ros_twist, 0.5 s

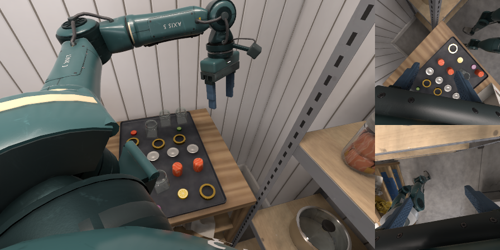R 113 -427 437, 0 0 -100, -34 -94 0, 110. L 441 336 344, 2 -18 -98, -99 -11 0, 74. Base. Head 50 42. Camera 83 64 633, 48 57 -67, 77 -64 0

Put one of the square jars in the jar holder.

right_twist: {linear: {x: 0.000, y: 0.000, z: 0.000}, angular: {x: 0.00, y: 0.00, z: 0.00}}
right_gripper: {position: 0.110}
left_twist: {linear: {x: 0.062, y: 0.191, z: -0.134}, angular: {x: -0.16, y: -0.11, z: 1.71}}
left_gripper: {position: 0.074}
cmd_vel: {linear: {x: 0.000, y: 0.000}, angular: {z: 0.000}}
head: {pan: 0.00, tilt: 0.00}
